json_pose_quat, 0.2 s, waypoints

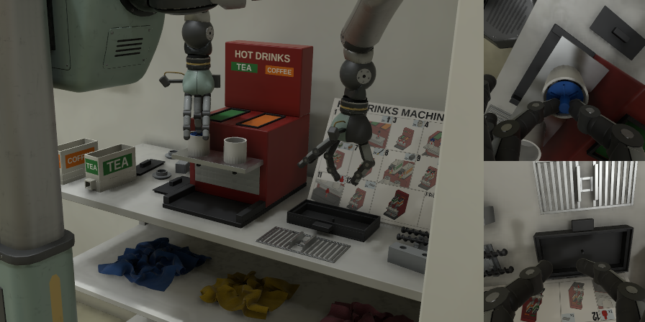R 524 -320 148, -2 3 -100, -6 100 4, 25, tips 0 -22 145, 23 103 129, 0 21 146, -23 103 129. L 470 66 211, 1 -1 -100, 82 57 0, 6, tips 0 13 144, 23 -79 144, 0 -11 146, -23 -83 143. Base. Camera -630 -861 576, 77 56 -30, 59 -81 2
{"right": {"position": [0.524, -0.320, 0.148], "rotation": [0.008, 0.032, -0.999, -0.018], "gripper": 0.025, "thumb": [0.000, -0.022, 0.145], "index": [0.023, 0.103, 0.129], "middle": [0.000, 0.021, 0.146], "ring": [-0.023, 0.103, 0.129]}, "left": {"position": [0.470, 0.066, 0.211], "rotation": [0.004, 0.465, 0.885, -0.002], "gripper": 0.006, "thumb": [0.000, 0.013, 0.144], "index": [0.023, -0.079, 0.144], "middle": [0.000, -0.011, 0.146], "ring": [-0.023, -0.083, 0.143]}, "base": [0.000, 0.000, 0.000]}

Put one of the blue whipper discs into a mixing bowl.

{"right": {"rotation": [0.008, 0.032, -0.999, -0.017]}, "left": {"position": [0.471, 0.066, 0.207], "gripper": 0.000, "thumb": [0.000, 0.000, 0.138], "index": [0.023, -0.078, 0.145], "middle": [0.000, 0.010, 0.135]}}
